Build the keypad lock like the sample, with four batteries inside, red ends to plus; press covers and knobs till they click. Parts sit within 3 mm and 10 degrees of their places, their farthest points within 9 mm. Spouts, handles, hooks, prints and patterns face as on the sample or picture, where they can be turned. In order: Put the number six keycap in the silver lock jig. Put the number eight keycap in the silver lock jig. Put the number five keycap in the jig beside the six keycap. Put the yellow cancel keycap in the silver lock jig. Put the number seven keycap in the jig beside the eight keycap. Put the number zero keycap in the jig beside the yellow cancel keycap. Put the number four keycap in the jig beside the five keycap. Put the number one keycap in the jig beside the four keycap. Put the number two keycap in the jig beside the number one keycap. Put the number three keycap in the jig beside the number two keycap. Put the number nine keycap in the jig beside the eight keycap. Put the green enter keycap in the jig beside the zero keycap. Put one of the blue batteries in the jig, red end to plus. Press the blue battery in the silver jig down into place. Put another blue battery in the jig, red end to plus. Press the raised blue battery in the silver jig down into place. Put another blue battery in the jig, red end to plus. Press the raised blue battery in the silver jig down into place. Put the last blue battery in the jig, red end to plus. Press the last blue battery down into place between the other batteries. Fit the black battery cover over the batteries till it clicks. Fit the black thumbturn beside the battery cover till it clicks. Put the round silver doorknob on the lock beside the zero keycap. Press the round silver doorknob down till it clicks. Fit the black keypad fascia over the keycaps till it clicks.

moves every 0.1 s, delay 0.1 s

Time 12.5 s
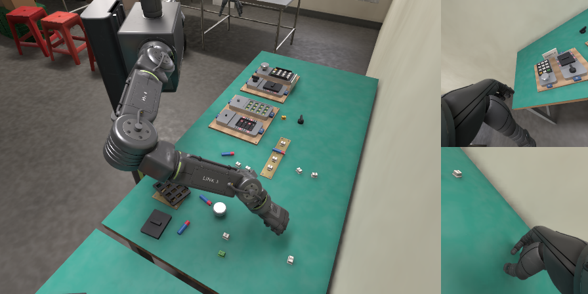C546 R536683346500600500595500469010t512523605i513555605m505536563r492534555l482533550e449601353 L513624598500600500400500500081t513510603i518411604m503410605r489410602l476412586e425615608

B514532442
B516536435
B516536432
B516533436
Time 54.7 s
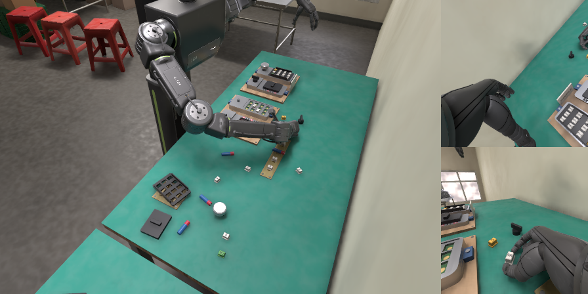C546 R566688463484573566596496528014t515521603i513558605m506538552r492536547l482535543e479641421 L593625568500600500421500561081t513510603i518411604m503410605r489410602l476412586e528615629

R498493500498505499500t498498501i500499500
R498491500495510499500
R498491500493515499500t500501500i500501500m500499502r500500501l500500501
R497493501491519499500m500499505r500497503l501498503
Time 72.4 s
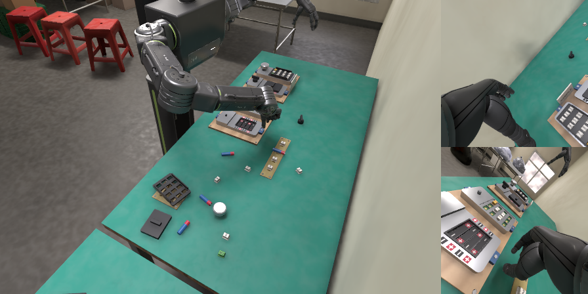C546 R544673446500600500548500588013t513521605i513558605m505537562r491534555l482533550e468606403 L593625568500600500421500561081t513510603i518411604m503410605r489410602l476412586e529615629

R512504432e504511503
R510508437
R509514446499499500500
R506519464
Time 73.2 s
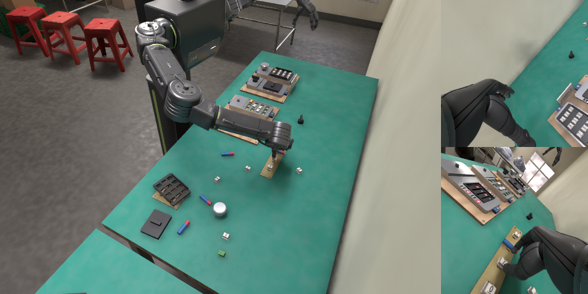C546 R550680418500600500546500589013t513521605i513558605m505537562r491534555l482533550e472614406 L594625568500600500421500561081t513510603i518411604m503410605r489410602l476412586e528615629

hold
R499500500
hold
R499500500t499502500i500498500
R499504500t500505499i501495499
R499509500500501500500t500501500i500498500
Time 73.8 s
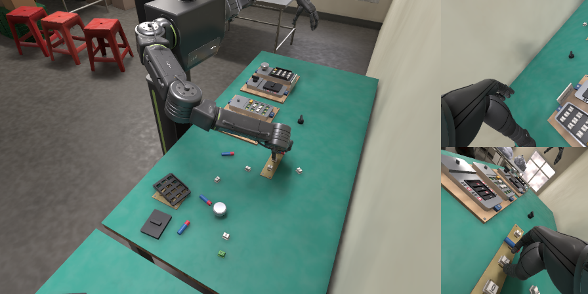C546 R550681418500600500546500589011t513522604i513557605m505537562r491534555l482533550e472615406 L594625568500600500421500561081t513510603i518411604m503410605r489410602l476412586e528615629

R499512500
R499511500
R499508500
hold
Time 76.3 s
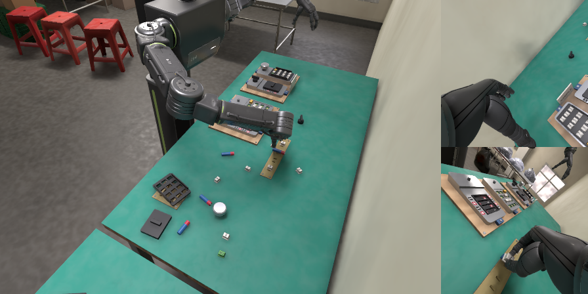C546 R548675429500600500525500597001t513529604i514548605m505537554r492535548l482534543e474611406 L593625568500600500421500561081t513510603i518411604m503410605r489410602l476412586e528615629

R493495545501474500500m500501499r500501499l500501499
R492496545501474500500e520498511
R492496545501474500500
R492496545500474500500
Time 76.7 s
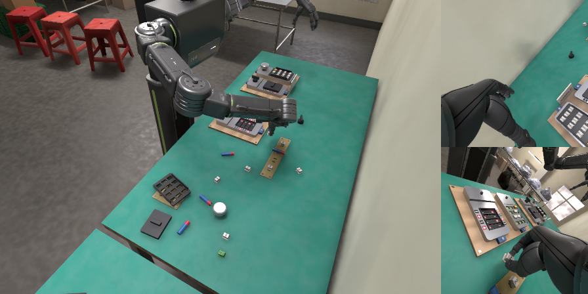C546 R546674444500600501497499600001t513529604i514548605m505538553r492536547l482535542e480611409 L593625568500600500421500561081t513510603i518411604m503410605r489410602l476412586e528615629

R493496545500474500500e526491517
R493496545501474500500e529488520
R493496545501474500500e529484522
R492496545501474500500e529486524
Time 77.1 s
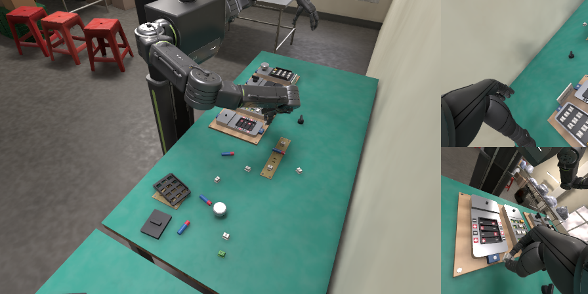C546 R545673458499600501468499595001t513529604i514548605m505538553r492536547l482535542e488608415 L594625568500600500421500561081t513510603i518411604m503410605r489410602l476412586e528615629

R492496545501474500500
R492496545501474500500
R492496545501474501500e530492532
R493496545501474501500t502511497e530490535
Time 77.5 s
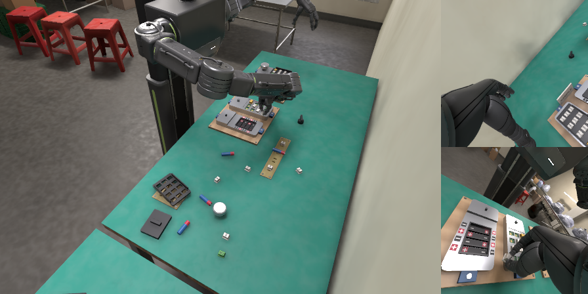C546 R543672472499600502443498582001t513529604i514548605m505538553r492536547l482535542e496605423 L593625568500600500421500561081t513510603i518411604m503410605r489410602l476412586e528615629

R493496545500474500500e529489537
R493497545500474500500e527493539
R492499545500475500500e526493542
R492504545501476500500e524493544
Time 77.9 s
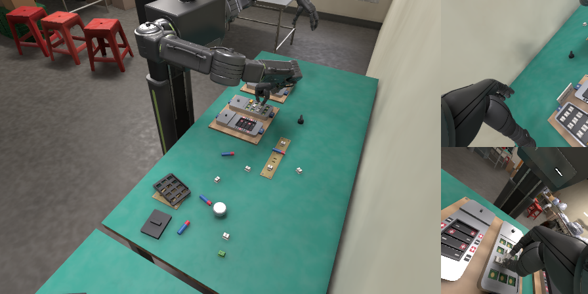C546 R541671485498600501424498565001t513529604i514548605m505538553r492536547l482535542e503602431 L594625568500600500421500561081t513510603i518411604m503410605r489410602l476412586e528615629

R493511538501481500500e520498540
R495518525501488500500e513509528 Le500500500
R497519512500494500500e507514516
R498514504
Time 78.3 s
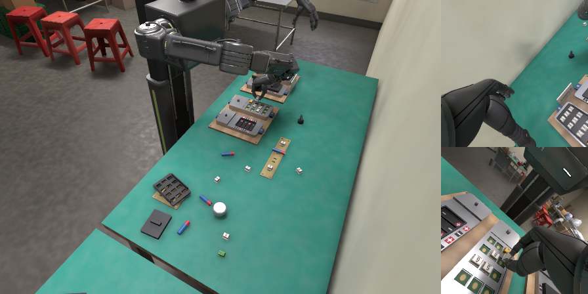C546 R539675496497600501413497549001t513529604i514548605m505538553r492536547l482535542e510603445 L594625568500600500421500561081t513510603i518411604m503410605r489410602l476412586e529615629

hold
R498502500
hold
hold
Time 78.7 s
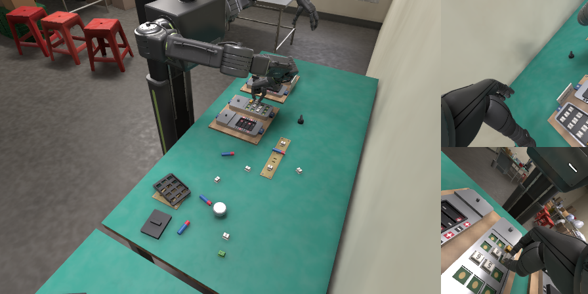C546 R539677497497600501412497548001t513529604i514548605m505538553r492536547l482535542e510604445 L593625568500600500421500561081t513510603i518411604m503410605r489410602l476412586e529615629

hold
hold
hold
R498499499
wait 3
R499501500500501498500
R498502500500501496500e498503495
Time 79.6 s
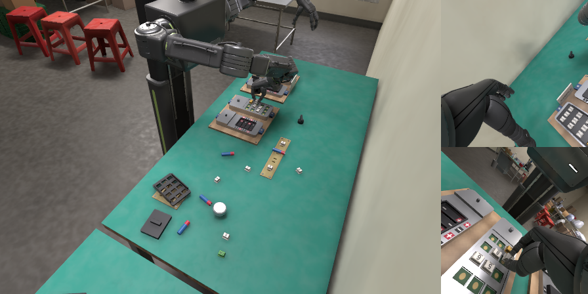C546 R539677496497600501412497548001t513529604i514548605m505538553r492536547l482535542e510604445 L593625568500600500421500561081t513510603i518411604m503410605r489410602l476412586e529615629

R498504500499501496500e497508494
R498506499
R499507499
R499506500e499512500
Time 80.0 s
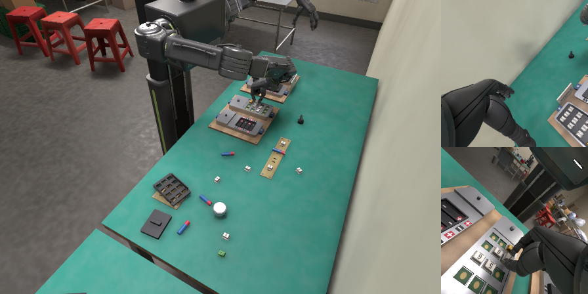C546 R539679496501600501413500549001t513529604i514548605m505538553r492536547l482535542e509606443 L593625568500600500421500561081t513510603i518411604m503410605r489410602l476412586e529615629

R499504500
hold
hold
hold
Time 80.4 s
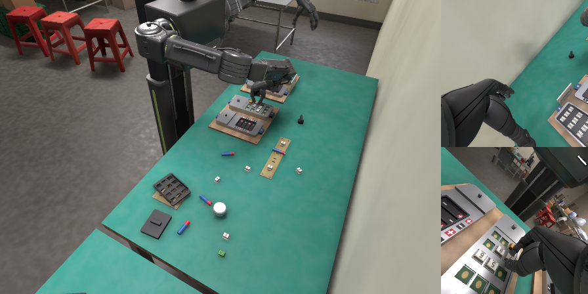C546 R539680496501600500413501549001t513529604i514548605m505538553r492536547l482535542e509609443 L594625568500600500421500561081t513510603i518411604m503410605r489410602l476412586e529615629

Rt503512496i501490497
hold
Rt502509497i501492497
Rt500502500i500497499
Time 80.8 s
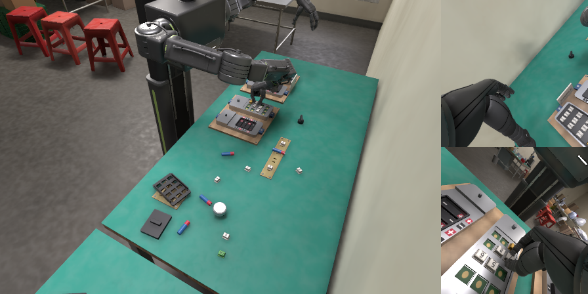C546 R539680496501600500413501549001t514530604i514549605m505538553r492536547l482535542e509609443 L594625568500600500421500561081t513510603i518411604m503410605r489410602l476412586e528615629

R499500500t499499500i500500499e499504500
Rt499498500i500501500e499506500
Rt500498500
Rt500498500i500502500
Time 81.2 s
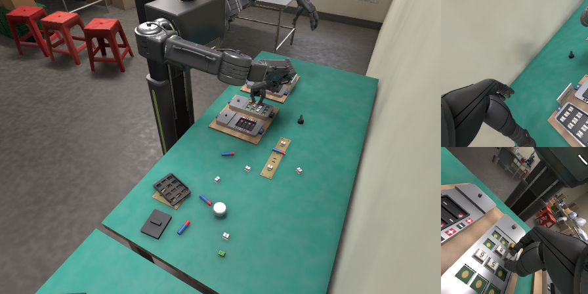C546 R539680496501600501413501549004t513527604i514550605m505538553r492536547l482535542e509609443 L593625568500600500421500561081t513510603i518411604m503410605r489410602l476412586e528615629

R499498500
R498497500m500500502r500500501l500500501
R498494499i500502500m500501503r500499504l500498504
R498486499500501500500i499502500m500500504r500499503l500499503e500488498
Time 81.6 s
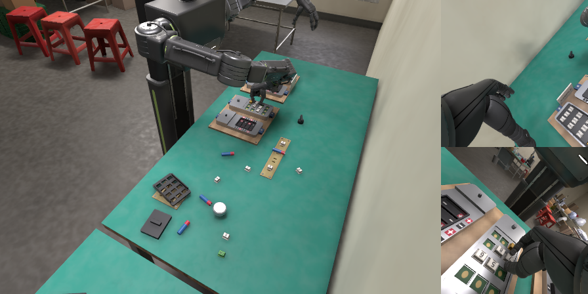C546 R539680496501600500413501549007t513526604i514552605m505538554r492535548l481535543e509610442 L594625568500600500421500561081t513510603i518411604m503410605r489410602l476412586e528615629

R499477496500503500500t499499500m500497505r500499505l501499505e499483494
R500476484500509500500m500498504r500499504e491484481
R501480468500515500500m500499503r500499504e484493469
R501487456500521500500m500501503r500500502l500500501
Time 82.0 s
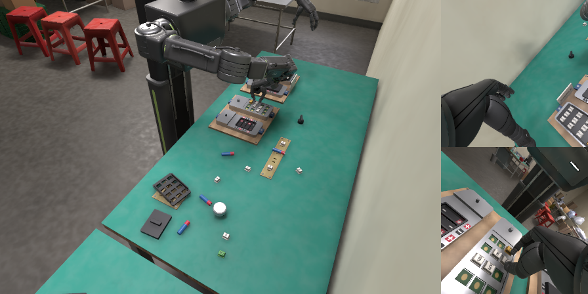C546 R539675495501600500414501552007t513525604i513554605m505536559r492534553l482533548e508606440 L593625568500600500421500561081t513510603i518411604m503410605r489410602l476412586e529615629

R501494450500524500500m500500502l500500501
R501498449500525500500m500500502
R502500449500525500500m500500501
R502500449500526500500l500499501e472498468
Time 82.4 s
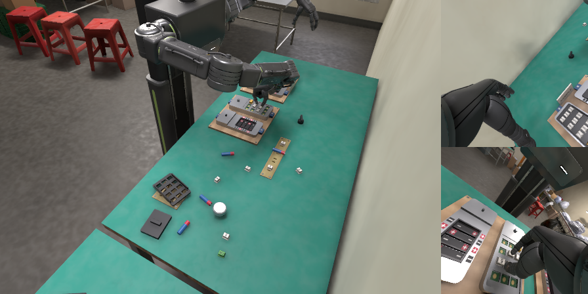C546 R540672479501600500432501573007t513525604i513554605m505536562r492534555l482533550e498605424 L593625568500600500421500561081t513510603i518411604m503410605r489410602l476412586e529615629

R502501449500526500500e471498470
R501501448500526500500e472497473
R501501448500526500500
R502500449500526500500
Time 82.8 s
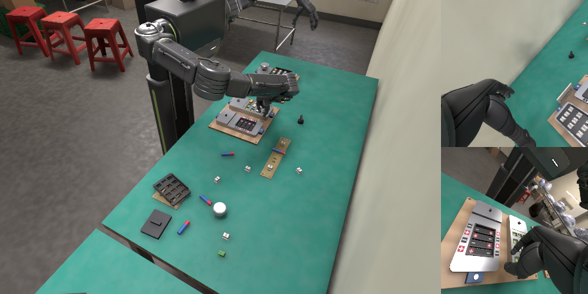C546 R541672465501600500452500588007t513525604i513554605m506536562r492534555l482532550e491605417 L593625568500600500421500561081t513510603i518411604m503410605r489410602l476412586e528615629

R501501449500526500500
R502501449500526500500
R501501449500526500500
R502501448500526500500e477500486
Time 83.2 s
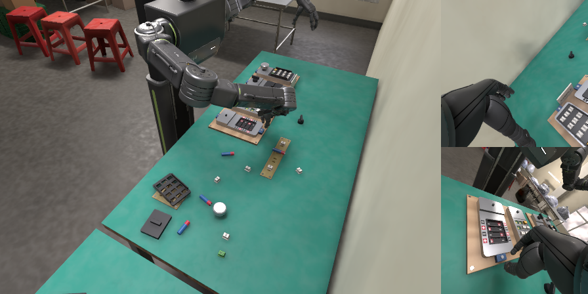C546 R542673448501600500478500598007t513525604i513554605m506536562r492534555l482532550e482605410 L593625568500600500421500561081t513510603i518411604m503410605r489410602l476412586e528615629

R501501449500526500500e481499488
R501501448500526500500
R502501449500526500500
R502502448499526500500
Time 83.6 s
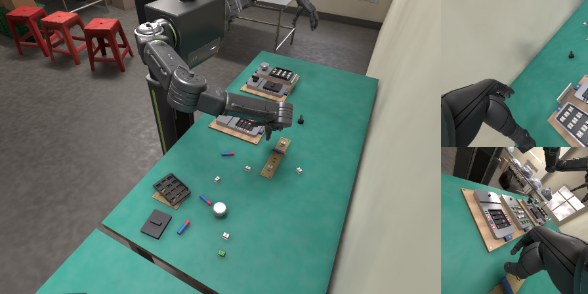C546 R543673430500600500511500599007t513525604i513554605m506536562r492534555l482532550e473606405 L594625568500600500421500561081t513510603i518411604m503410605r489410602l476412586e528615629

R502503449499526500500
R501506449500524500500
R501511452500521500500
R500518465500515500500e501511501
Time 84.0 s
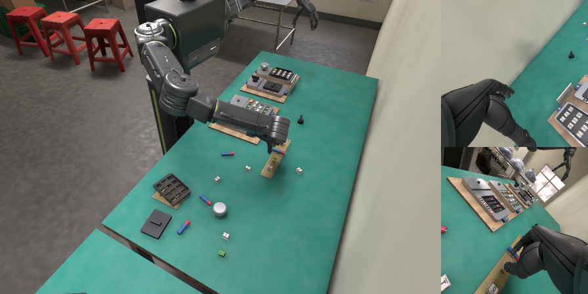C546 R544675414500600500537500593007t513525604i513554605m506536562r492534555l482532550e469608403 L593625568500600500421500561081t513510603i518411604m503410605r489410602l476412586e528615629

R500523480
R499519492
R499511498
hold
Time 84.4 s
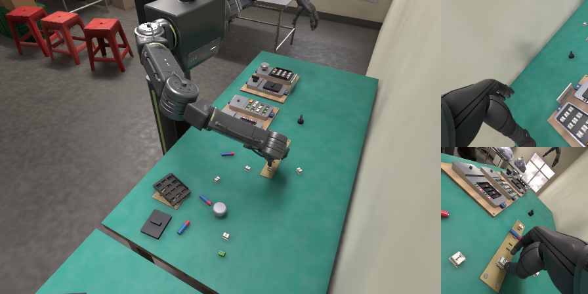C546 R544680407500600500546500589007t513525604i513554605m506536562r492534555l482532550e470611404 L593625568500600500421500561081t513510603i518411604m503410605r489410602l476412586e528615629

hold
hold
hold
R499504500500501500500t500498500i500501500
R498508500
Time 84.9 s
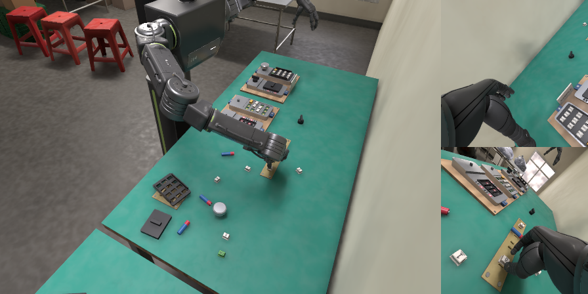C546 R544681407500600500546500589007t513525604i513554605m506536562r492534555l482532550e470611404 L593625568500600500421500561081t513510603i518411604m503410605r489410602l476412586e528615629

R498511500t500499500
R498510500
R499507500
hold
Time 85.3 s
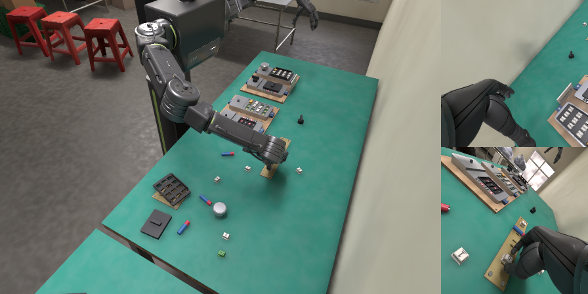C546 R544685407500600500547500588010t512523604i513555605m506536562r492534555l482532550e470613405 L593625568500600500421500561081t513510603i518411604m503410605r489410602l476412586e528615629

hold
hold
hold
Rt500505500i500496500
hold
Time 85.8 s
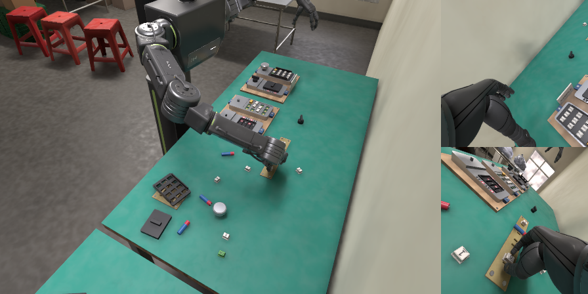C546 R544685407500600500547500588008t512524604i513554605m506536562r492534555l482532550e470614405 L593625568500600500421500561081t513510603i518411604m503410605r489410602l476412586e528615629

Rt500505500i500495500
Rt500501500i500498500
Rt501506498i501494498m500500499r500500499l500501499
Rt501510497i502490497m500500497r500500497l501500498
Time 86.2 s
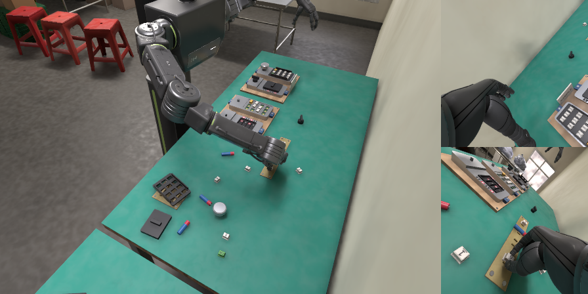C546 R544685407500600500547500588002t513529604i513550605m506536562r492534555l482533550e470614405 L593625568500600500421500561081t513510603i518411604m503410605r489410602l476412586e528615629

R498498500t501511496i502489496l501500498
R498495500m500500497r500500498l501500498
R498487500m500500497r500500498l501500498
R499477501500501500500r500500498l500500498
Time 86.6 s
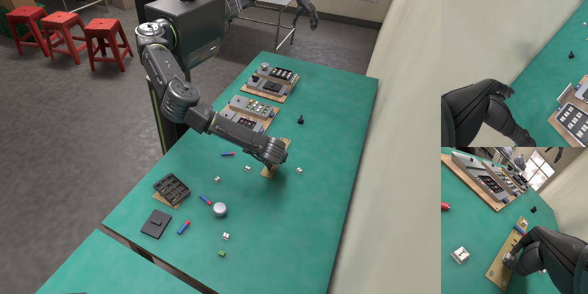C546 R544684407500600500547500588000t513530604i514549605m506536558r492534552l483533548e470613404 L594625568500600500421500561081t513510603i518411604m503410605r489410602l476412586e528615629

R497473509500506500500m500500497r500500498l500500498
R495474523500513500500e479476489
R493480537500519500500m500500497r500500498l500500498e475472489 Le501499500
R491486545501523499500e476471491 Le501499500
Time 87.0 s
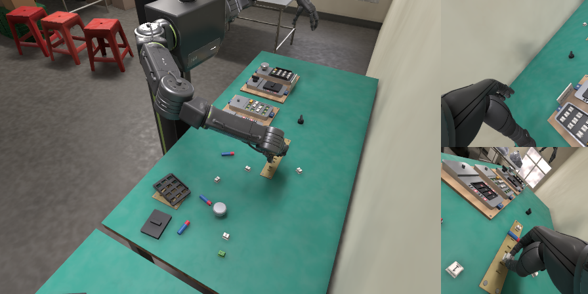C546 R543677412500600499556501583000t513530604i514549605m506536555r492534550l482533545e464606401 L593625568500600500421500561081t513510603i518411604m503410605r489410602l476412586e529616629

R491490549501525499500
R490494550501526499500m500501499r500501499l500501499
R490495550501526499500e498465502
R491495549501526499500e511456509
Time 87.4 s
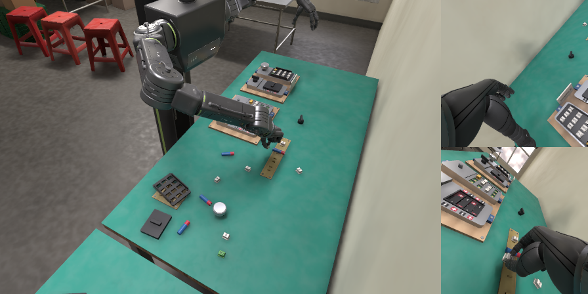C546 R541674428500600498577501564001t513530604i514549605m506537553r492534548l482534544e460595400 L593625568500600500421500561081t513510603i518411604m503410605r489410602l476412586e528615629

R492495546502525499500m500501499r499501499l500501499e521449516
R491496542503520499500e523459517
R491497537503516500500e508489505
R492497532503515500500
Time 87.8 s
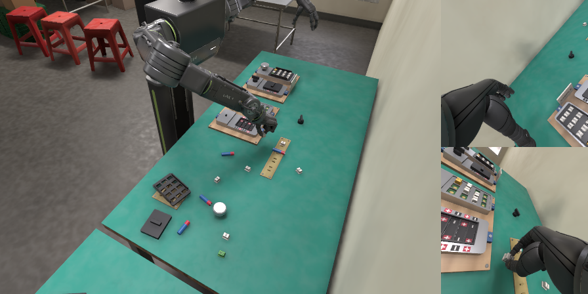C546 R539673441500600499590500544001t513530604i514549605m506538553r491535547l482535543e466583404 L594625568500600500421500561081t513510603i518411604m503410605r489410602l476412586e528615629

R492497532501518499500
R493496536500522498500
R494495542500525498500
R494494546500527498500
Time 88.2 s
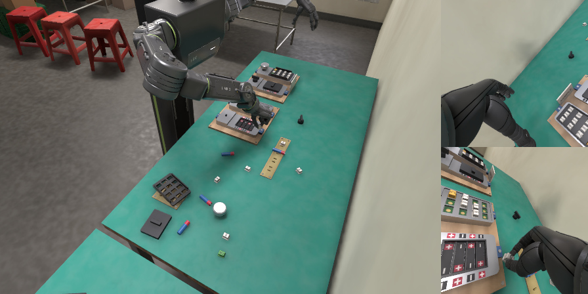C546 R536673451499600500596501528001t513530604i514549605m506538553r491535547l482535543e463592402 L593625567500600500421500561081t513510603i518411604m503410605r489410602l476412586e528615629

R494494548500527498500
R492495549501527498500e540523518
R491495549501527498500e549517526
R491495549500527498500e558504534
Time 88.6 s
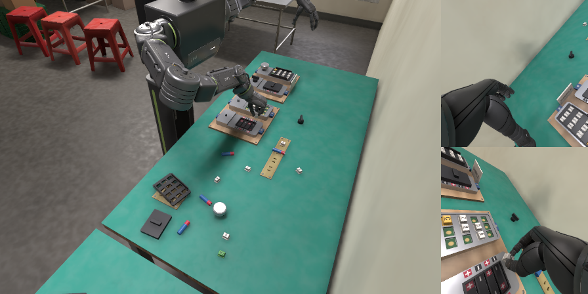C546 R534671468501600500600499496001t513530604i514549605m506538553r491535547l482535543e475603406 L594625568500600500421500561081t513510603i518411604m503410605r489410602l476412586e528615629

R491496550500527498500e566489547
R491496550500527499500e574458567
R491500550500526499500e573443586
R491504548499524499500e563442595
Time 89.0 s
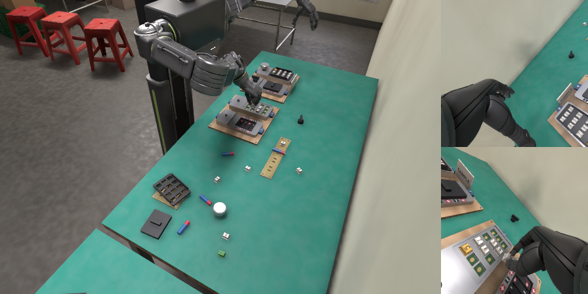C546 R532670484502600500595498468001t513530604i514549605m506538553r491535547l482535543e497595424 L594625568500600500421500561081t513510603i518411604m503410605r489410602l476412586e528615629

R492512536499519499500e544465580
R494520521e527489554
R496519509e514504527
R497513502500502500500
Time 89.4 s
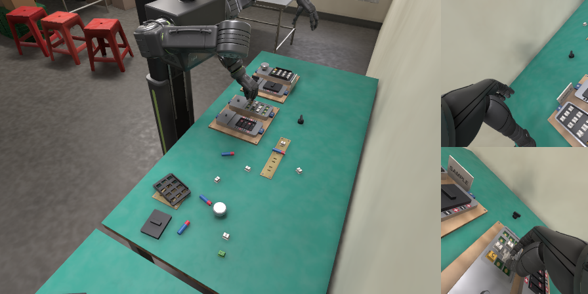C546 R531674493503600499588497453001t513530604i514549605m506538553r491535547l482535543e507587442 L594625568500600500421500561081t513510603i518411604m503410605r489410602l476412586e528615629

R498506500
hold
hold
hold
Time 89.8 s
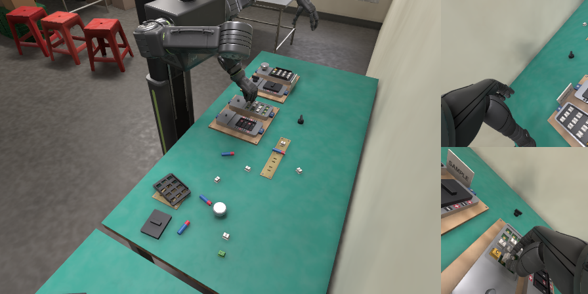C546 R530677493503600498588497452001t513530604i514549605m506538553r491535547l482535543e509588445 L593625568500600500421500561081t513510603i518411604m503410605r489410602l476412586e528614629

R499501500501501500500
R499502500502502500500
R499504500
R498506500t502510497r500501499
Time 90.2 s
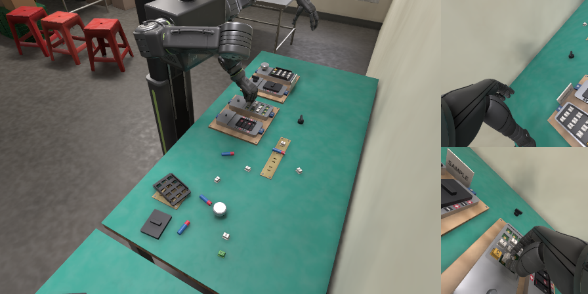C546 R530677493502600499587498451001t513530604i514549605m506538553r491535547l482535543e509589445 L593625568500600500421500561081t513510603i518411604m503410605r489410602l476412586e528614629

R498507500
R498506500
R499504500
hold
